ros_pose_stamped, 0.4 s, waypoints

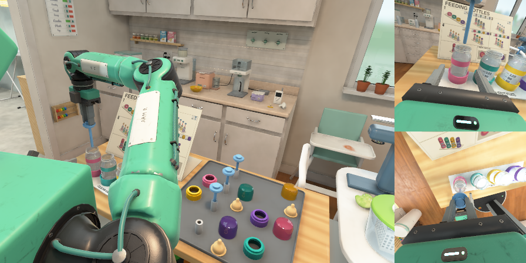R 609 163 238, 0 -1 -100, -41 -91 0, 24. L 556 188 72, 91 -41 -9, -41 -91 -1, 76. Base. Camera -109 -344 585, 90 13 -42, 17 -98 6
right_pose: {position: {x: 0.6092, y: 0.1629, z: 0.2378}, orientation: {x: 0.978, y: -0.211, z: 0.002, w: 0.002}}
right_gripper: {position: 0.0241}
left_pose: {position: {x: 0.5556, y: 0.1881, z: 0.0720}, orientation: {x: 0.723, y: -0.157, z: 0.659, w: 0.137}}
left_gripper: {position: 0.0760}
base: {forward: 0.0000, left: 0.0000, turn_left: 0.000}

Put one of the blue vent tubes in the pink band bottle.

right_pose: {position: {x: 0.6094, y: 0.1645, z: 0.1946}, orientation: {x: 0.977, y: -0.211, z: 0.002, w: 0.002}}
right_gripper: {position: 0.0194}
left_pose: {position: {x: 0.5556, y: 0.1881, z: 0.0719}, orientation: {x: 0.723, y: -0.158, z: 0.659, w: 0.136}}
